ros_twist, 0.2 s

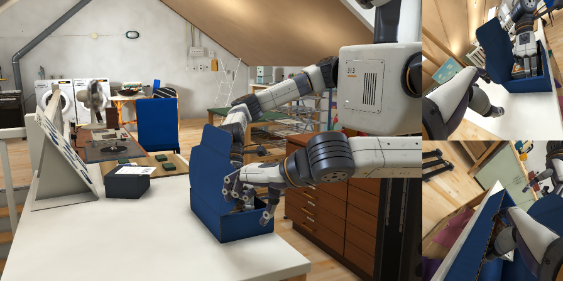R 597 69 864, 27 3 -96, -1 100 3, 96, tips 14 -13 122, 23 107 123, 6 106 125, -10 40 66, -22 39 59. L 651 245 961, 21 -35 -91, -48 78 -40, 73, tips 15 -3 125, 23 -91 125, 6 -91 125, -10 -40 66, -22 -39 59. Base. Camera 973 883 1264, -35 -91 -22, -93 36 -3

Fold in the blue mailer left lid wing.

right_twist: {linear: {x: 0.000, y: 0.000, z: 0.000}, angular: {x: 0.00, y: 0.00, z: 0.00}}
right_gripper: {position: 0.096}
right_thumb: {thumb_x: 0.000, thumb_y: 0.000, thumb_z: 0.000}
right_index: {index_x: 0.000, index_y: 0.000, index_z: 0.000}
right_middle: {middle_x: 0.000, middle_y: 0.000, middle_z: 0.000}
right_ring: {ring_x: 0.000, ring_y: 0.000, ring_z: 0.000}
right_little: {little_x: 0.000, little_y: 0.000, little_z: 0.000}
left_twist: {linear: {x: -0.084, y: -0.068, z: -0.001}, angular: {x: 0.05, y: 0.00, z: 0.18}}
left_gripper: {position: 0.072}
left_thumb: {thumb_x: 0.000, thumb_y: 0.000, thumb_z: 0.000}
left_index: {index_x: 0.000, index_y: 0.000, index_z: 0.000}
left_middle: {middle_x: 0.000, middle_y: 0.000, middle_z: 0.000}
left_ring: {ring_x: 0.000, ring_y: 0.000, ring_z: 0.000}
left_little: {little_x: 0.000, little_y: 0.000, little_z: 0.000}
cmd_vel: {linear: {x: 0.000, y: 0.000}, angular: {z: 0.00}}
